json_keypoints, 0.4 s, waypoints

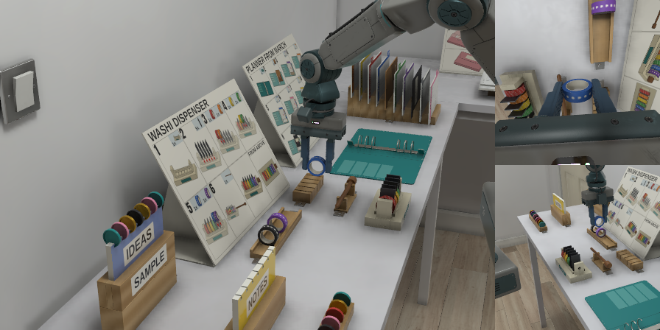R 533 -62 914, 1 0 -100, 98 -18 1, 41. Camera 428 1382 1515, 16 -91 -38, -98 -17 -1
{"arm": {"points": [532.3, -61.5, 1033.9, 503.2, -56.3, 913.7, 562.8, -67.5, 914.1]}}

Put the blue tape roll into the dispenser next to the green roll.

{"arm": {"points": [395.5, -140.9, 1031.4, 385.1, -139.9, 911.4, 405.8, -143.6, 911.4]}}
